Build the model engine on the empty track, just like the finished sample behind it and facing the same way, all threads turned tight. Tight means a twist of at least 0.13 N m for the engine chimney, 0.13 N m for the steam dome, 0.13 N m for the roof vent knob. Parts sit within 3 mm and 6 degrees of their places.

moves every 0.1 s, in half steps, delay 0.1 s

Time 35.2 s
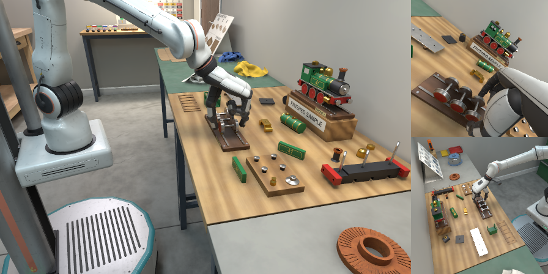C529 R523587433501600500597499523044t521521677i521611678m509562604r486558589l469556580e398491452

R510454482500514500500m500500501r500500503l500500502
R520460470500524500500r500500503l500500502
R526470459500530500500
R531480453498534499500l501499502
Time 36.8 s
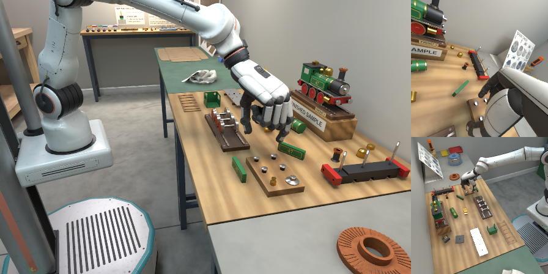C529 R544581403502600499583497445044t522521677i521611678m509562605r486557594l470555585e415496447

R497498500
hold
hold
B501499500
B508497500
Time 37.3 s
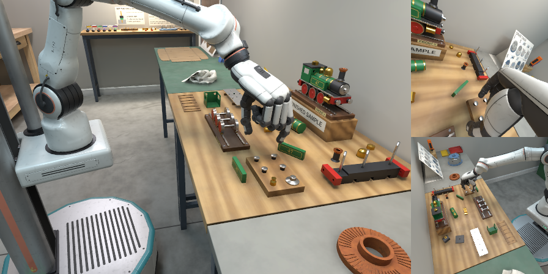C529 R543581403502600498584497445044t522521677i521611678m509562605r486557594l470555585e415496447

B522494500
B537491499
B548488499
B552487500
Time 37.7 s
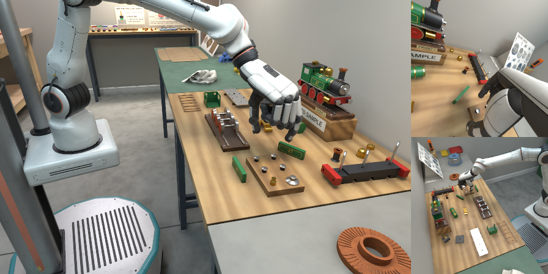C529 R552580404503600498584496445044t522521677i521611678m509562605r486557594l470555585e423496449

B551487500
B546488499
B536491499
B522494500
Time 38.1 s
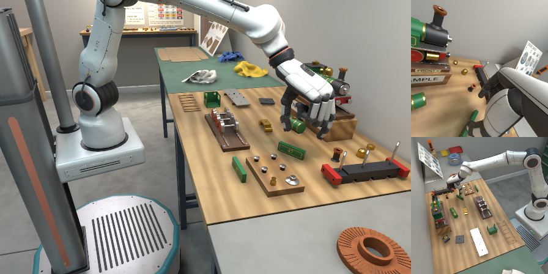C529 R575581409502600498583497445044t522521677i521611678m509562605r486557594l470555585e446496453

hold
hold
hold
hold
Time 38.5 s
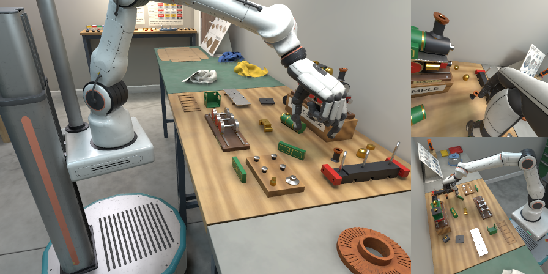C529 R580580410502600498583497445044t522521677i521611678m509562605r486557594l470555585e451496454

hold
hold
hold
R505492491500508500500t500502500i500497500
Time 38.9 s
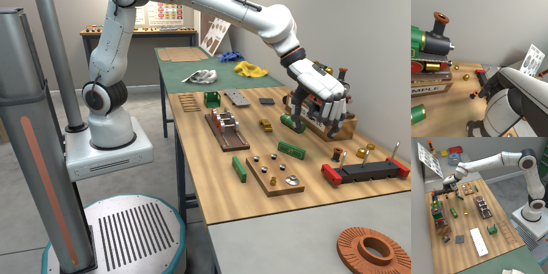C529 R580581410502600498583497445044t522521677i521611678m509562605r486557594l470555585e451496454

R513486482500516500500t500506500i500494499
R517482473500522500500i500494499
R524476465498528499500t500505500i500494500
R529472459498532499500t500504500
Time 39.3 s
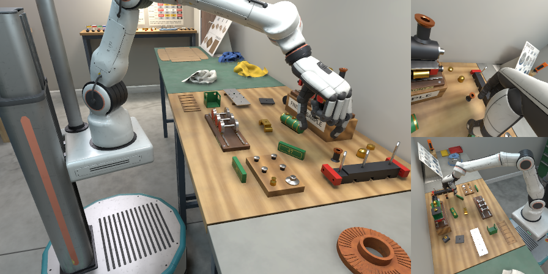C529 R583579406502600498577497437037t522526677i521606678m509562605r486557594l470555585e455498453

R530472458497534500500t500502500i500499500
R532472456497536500500t500511498i501490498m500500498r500500497l500501498
R532472459498536499500t500502500i500497500m499500500r500499500l500501500
R532476459498534499500t500507499i500492499m500500498r500500498l500500498
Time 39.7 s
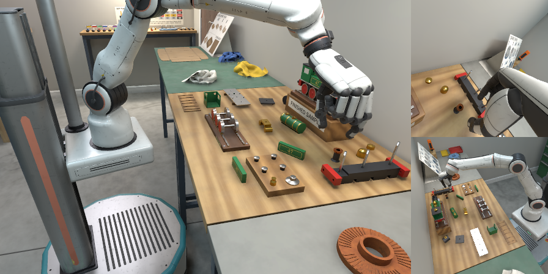C529 R589573397502600497558497419028t522532676i522601678m509562604r486557593l470555584e465504451

R530484458497534500500t499496501i499504501m500500502r500500501l500500501
R530506458497534500500t500497501r500500501
R532532459497534500500
R528558463497530500500
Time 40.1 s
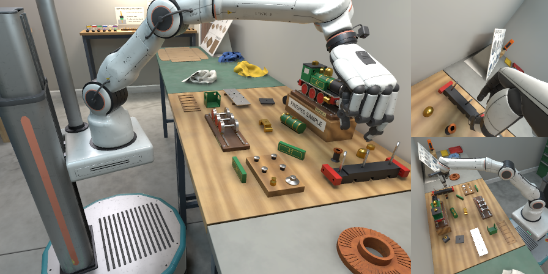C529 R596570387502600497535496406027t521532677i521601678m509562605r486557593l469556584e480517447

R522572471497524500500t500499500
R510564485500514500500
R501548496500504500500
R497522500
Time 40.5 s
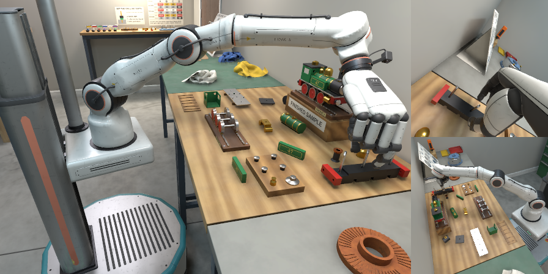C529 R601584381501600496517496402029t521531677i521602678m509562606r486557594l469556585e491533443

hold
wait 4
R497496500
hold
hold
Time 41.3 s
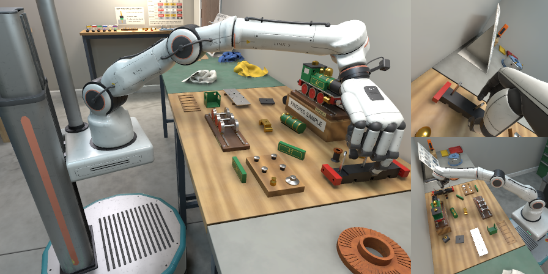C529 R601587380501600496518496402029t521531677i521602678m509562606r486557594l469556585e491532444

hold
R493510502
R490522499
R493524499
R496518502
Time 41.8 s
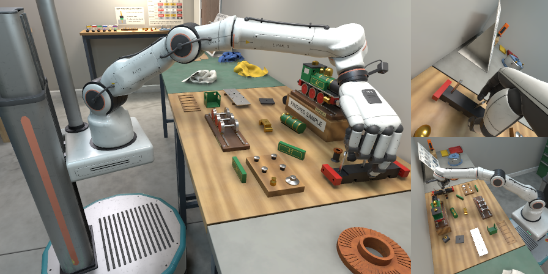C529 R601590380501600496518496402029t521531677i521602678m509562606r486557594l469556585e490531444

R497510503
hold
Rl501500500
hold
Rt500504500i500496500
Rt500506500i500494500
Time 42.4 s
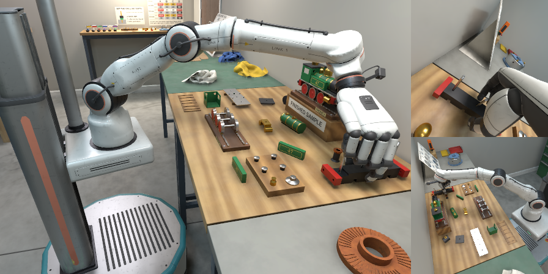C529 R600593380501600496518496402029t521531677i521602678m509562606r486557594l470556585e490530444

Ri500494500
Rt500505500i500494500
Rt500504500i500494500
Rt500505500i500494500
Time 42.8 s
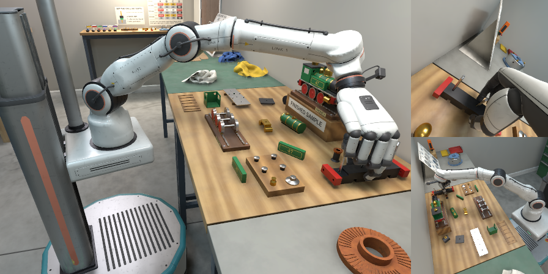C529 R600593380501600496518496402020t521537677i522595678m509562606r486557594l470556585e490530444

Rt500505500i500494500
Rt500504499i500494499
R497498500t501513496i502485495m500500496r500501497l500500497
Rt502522493i504477492m500499495r500500496
